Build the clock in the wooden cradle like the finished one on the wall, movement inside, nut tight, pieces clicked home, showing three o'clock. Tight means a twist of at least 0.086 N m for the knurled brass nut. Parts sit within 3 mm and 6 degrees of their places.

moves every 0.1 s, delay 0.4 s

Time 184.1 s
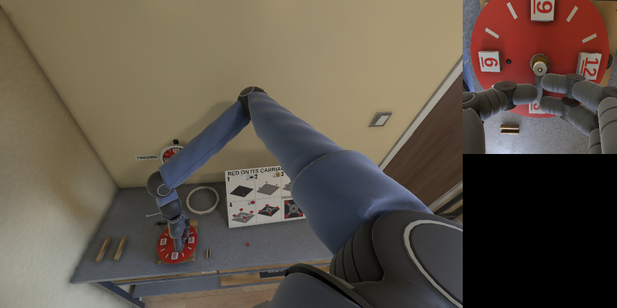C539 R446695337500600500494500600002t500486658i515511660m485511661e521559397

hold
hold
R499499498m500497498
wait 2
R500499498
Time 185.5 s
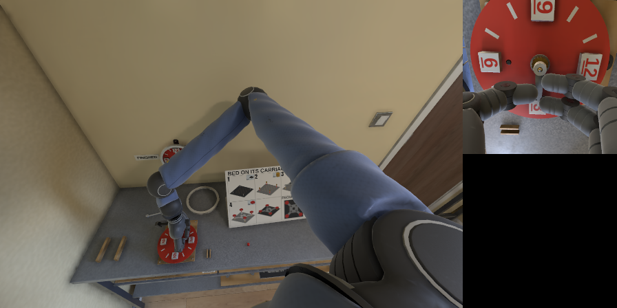C539 R447695337500600500494500600002t500486658i515511660m485510660e521559397

hold
R499499498
R500499497
hold
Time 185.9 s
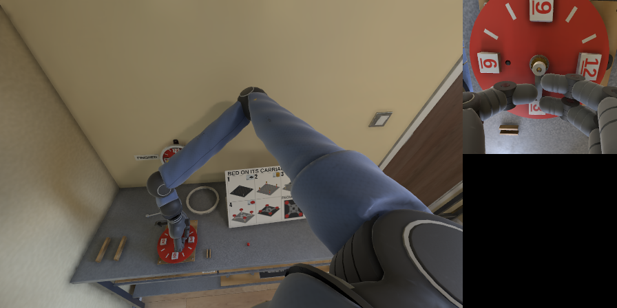C539 R446695337500600499494501600002t500486659i515511660m485510660e520559397

R501499498
R501499499
R501499500
hold
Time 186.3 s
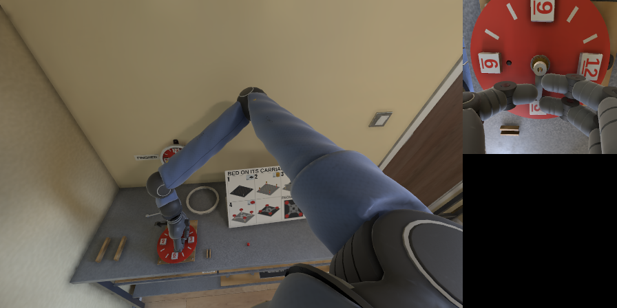C539 R446695337500600500494500600002t500486658i515511660m485510660e520560397

R500499501
R499499500
R498499499
hold
